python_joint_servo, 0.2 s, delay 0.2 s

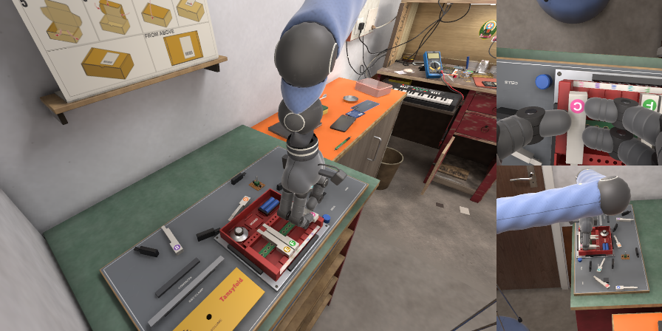R joints 102 30 -118 114 -70 8 107, 630 -128 70, -14 -4 -99, 42 90 -10, 11, tips 0 -19 159, 15 14 161, -15 14 161. Torso joints 704. Camera 629 293 524, 25 -75 -60, -96 -29 -4
arm.servo_j([1.784, 0.526, -2.052, 1.996, -1.219, 0.144, 1.870])
arm.gripper.move(0.011)
arm.move_thumb(0.000, -0.019, 0.159)
arm.move_index(0.015, 0.014, 0.161)
arm.move_middle(-0.015, 0.014, 0.161)
torso.move(0.704)

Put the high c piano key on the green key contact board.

arm.servo_j([1.769, 0.524, -2.057, 1.990, -1.213, 0.129, 1.866])
arm.gripper.move(0.000)
arm.move_thumb(0.000, -0.015, 0.158)
arm.move_index(0.015, 0.012, 0.159)
arm.move_middle(-0.015, 0.011, 0.159)
